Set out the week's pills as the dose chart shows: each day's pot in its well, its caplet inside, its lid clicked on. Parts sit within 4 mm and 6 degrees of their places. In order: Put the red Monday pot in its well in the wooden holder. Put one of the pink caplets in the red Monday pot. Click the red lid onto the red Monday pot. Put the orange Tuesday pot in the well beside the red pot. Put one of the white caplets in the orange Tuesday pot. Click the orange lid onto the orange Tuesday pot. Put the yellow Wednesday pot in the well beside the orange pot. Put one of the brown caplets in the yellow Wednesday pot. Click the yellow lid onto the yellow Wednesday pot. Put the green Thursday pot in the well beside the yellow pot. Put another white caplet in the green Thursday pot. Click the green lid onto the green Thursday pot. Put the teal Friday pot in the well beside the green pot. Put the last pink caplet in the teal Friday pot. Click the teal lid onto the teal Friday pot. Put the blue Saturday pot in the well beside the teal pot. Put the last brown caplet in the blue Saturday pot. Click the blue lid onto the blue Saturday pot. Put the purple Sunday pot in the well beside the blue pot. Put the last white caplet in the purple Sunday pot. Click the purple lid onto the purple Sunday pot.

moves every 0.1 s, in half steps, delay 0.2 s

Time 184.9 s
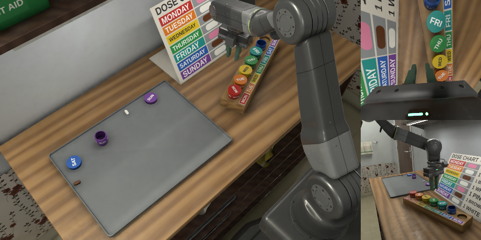C555 R536729476501600500581500442023e561622401

R413498423500508500500
R413498423500508500500
R415498422500508503500
R416498423500510503500
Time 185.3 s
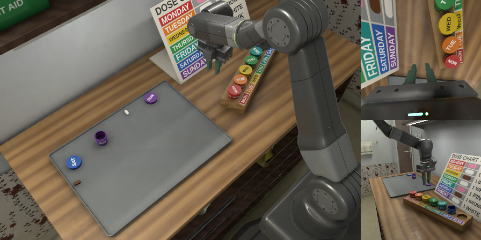C555 R520729462501600500578500437023e554619391

R415498425500510500500
R415500425500508500500
R415500422498508501500
R416498423498508501500
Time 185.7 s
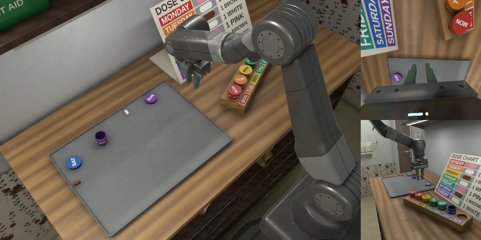C555 R499729444500600501573500431023e547619383

R416498423500508500500
R415498425500508500500
R416498423498510501500
R416498423498510501500
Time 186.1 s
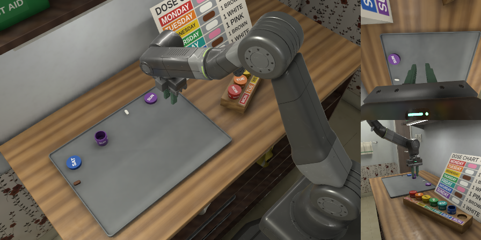C555 R483729429501600501569500428023e538620375

R416498423500508503500
R416500423501508502500
R416500423500508500500
R415498425498508501500
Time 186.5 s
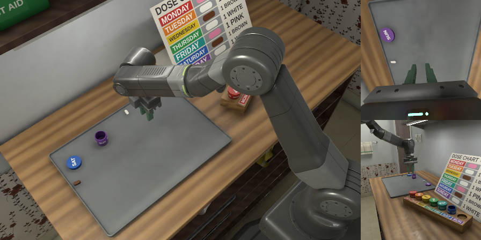C555 R465729413500600501564500423023e530624367

R416498426498508501500
R418498425498510501500
R416498423498510501500
R418500425501508502500
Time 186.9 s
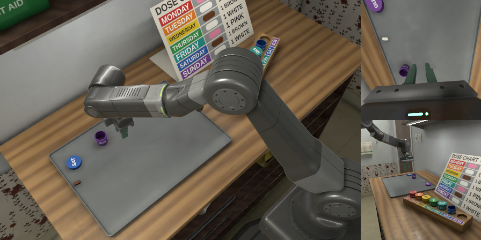C555 R446729397500600500559500419023e520631360

R419502427501508502500
R424506430498508501500
R429510436498508501500
R441520448498506501500
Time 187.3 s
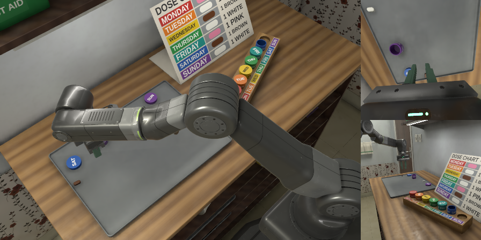C555 R428730381500600501553500415023e510641352

R454528458500504500500
R474532474
R489526486500502503500
R498512497
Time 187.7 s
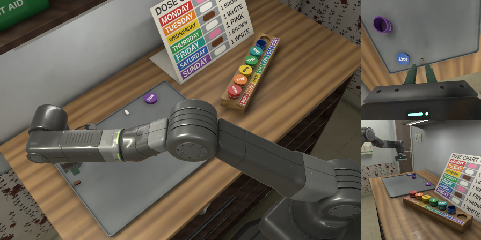C555 R415736370501600501550500413023e502653348

hold
R503500500500500500500
hold
R503502500
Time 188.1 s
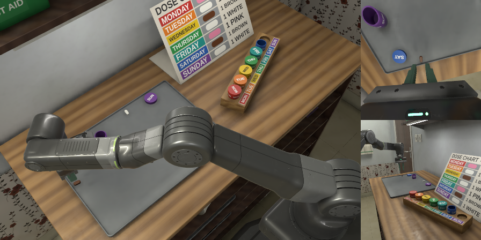C555 R414738369500600500549500413023e501653348

R506518501500498500500
R508538501
R506550501
R503548500
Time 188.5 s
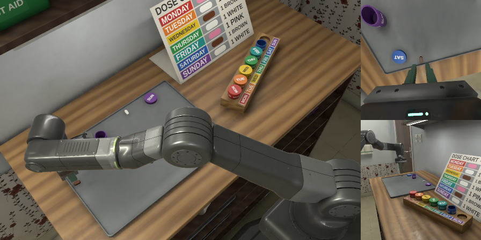C555 R415741369500600500550500413023e501655348

R503538500
R503526500
R504512499
hold
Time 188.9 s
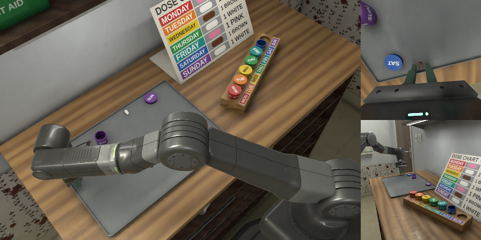C555 R415750369500600500550500413023e499658348

hold
R503498500500500500477
hold
hold
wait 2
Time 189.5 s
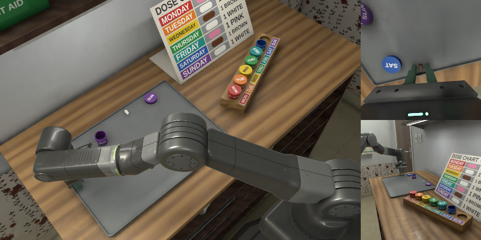C555 R415752369500600500550500413023e499659348

hold
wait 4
R504496502
hold
hold
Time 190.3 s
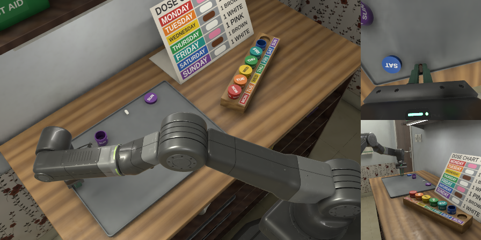C555 R415752370500600500550500413009e499658348

R503498500
hold
R503494500
R503474500
R503450500
R504430502
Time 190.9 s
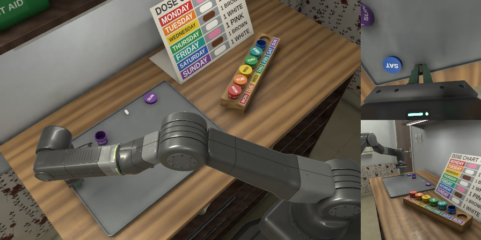C555 R416748370500600500550500413009e499657348

R511424507500498500500
R524430517
R539444530500496500500
R559460548500494500500
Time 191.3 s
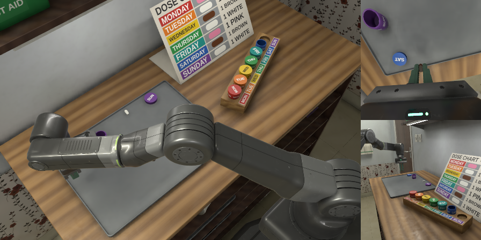C555 R418735371500600500551500414009e504650349

R573472562500492500500
R582484571500492500500
R586494572500492500500
R588498573500492500500
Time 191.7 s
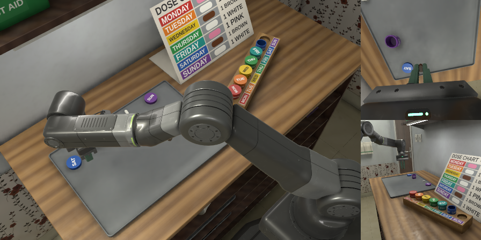C555 R432729384500600500555500416009e513637355

R587498574500492500500
R587498574502492499500
R587498574502492499500
R587498574500492500500
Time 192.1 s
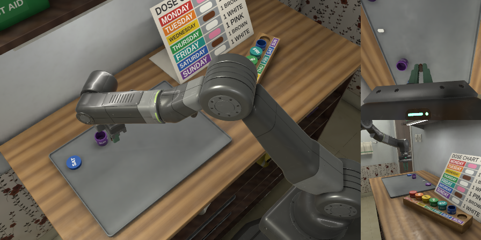C555 R450729400500600500560500420009e524628362

R587496574500492500500
R587498574502492499500
R587498574502490499500
R587498574500490500500
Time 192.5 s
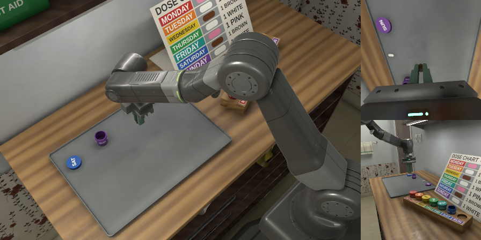C555 R470729418500600500565500424009e533622370

R588498573500492500500
R586498572502492499500
R586498572502492499500
R587498574500492500500
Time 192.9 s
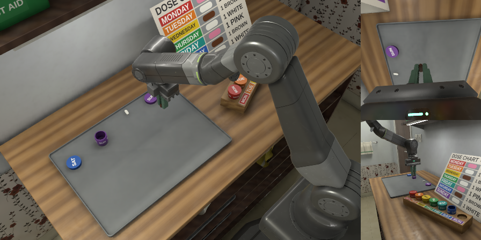C555 R488729434500600500570500429009e541619377

R587498574500492500500
R586498572502492499500
R586498572502492499500
R587498574500492500500
